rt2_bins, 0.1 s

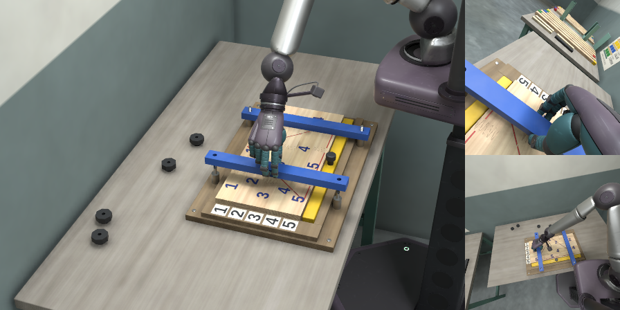R 277 431 92, -5 -1 -100, -23 97 0, 29, tips 17 22 125, 21 66 127, 3 65 125, -10 40 66, -21 39 59. Base. Camera -345 1691 1148, 41 -70 -59, -87 -49 -2

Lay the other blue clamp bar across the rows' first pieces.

0 128 128 126 128 128 128 218 128 128 128 128 128 128 128 128 128 128 128 128 128 128 128 128 128 128
